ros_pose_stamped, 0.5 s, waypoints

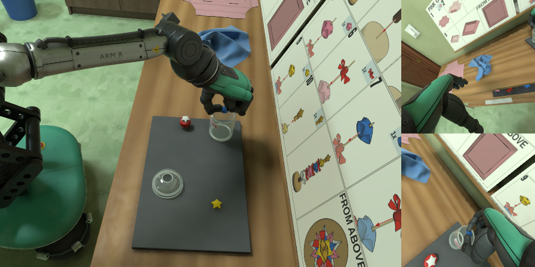R 595 -400 74, 2 0 -100, 100 1 2, 1, tips 17 34 106, 19 56 108, 7 44 67, -10 42 59, -21 40 54. L 431 -8 208, 0 0 -100, -100 0 0, 96, tips 15 12 123, 21 -106 124, 4 -106 125, -13 -107 122, -28 -104 102. Camera 369 -799 538, 26 59 -76, 94 -33 6
right_pose: {position: {x: 0.5951, y: -0.4003, z: 0.0739}, orientation: {x: 0.703, y: 0.711, z: 0.006, w: 0.009}}
right_gripper: {position: 0.0007}
right_thumb: {thumb_x: 0.0174, thumb_y: 0.0343, thumb_z: 0.1060}
right_index: {index_x: 0.0191, index_y: 0.0558, index_z: 0.1078}
right_middle: {middle_x: 0.0068, middle_y: 0.0442, middle_z: 0.0667}
right_ring: {ring_x: -0.0103, ring_y: 0.0420, ring_z: 0.0589}
right_little: {little_x: -0.0214, little_y: 0.0401, little_z: 0.0539}
left_pose: {position: {x: 0.4306, y: -0.0075, z: 0.2076}, orientation: {x: 0.707, y: -0.707, z: 0.000, w: 0.000}}
left_gripper: {position: 0.0960}
left_thumb: {thumb_x: 0.0150, thumb_y: 0.0120, thumb_z: 0.1231}
left_index: {index_x: 0.0211, index_y: -0.1057, index_z: 0.1242}
left_middle: {middle_x: 0.0040, middle_y: -0.1062, middle_z: 0.1253}
left_ring: {ring_x: -0.0126, ring_y: -0.1069, ring_z: 0.1215}
left_little: {little_x: -0.0281, little_y: -0.1044, little_z: 0.1022}

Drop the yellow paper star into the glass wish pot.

right_pose: {position: {x: 0.5832, y: -0.4230, z: 0.0747}, orientation: {x: 0.715, y: 0.699, z: 0.015, w: -0.001}}
right_gripper: {position: 0.0159}
right_thumb: {thumb_x: 0.0176, thumb_y: 0.0244, thumb_z: 0.1075}
right_index: {index_x: 0.0173, index_y: 0.0686, index_z: 0.1078}
right_middle: {middle_x: 0.0068, middle_y: 0.0432, middle_z: 0.0717}
right_ring: {ring_x: -0.0103, ring_y: 0.0410, ring_z: 0.0639}
right_little: {little_x: -0.0214, little_y: 0.0401, little_z: 0.0569}
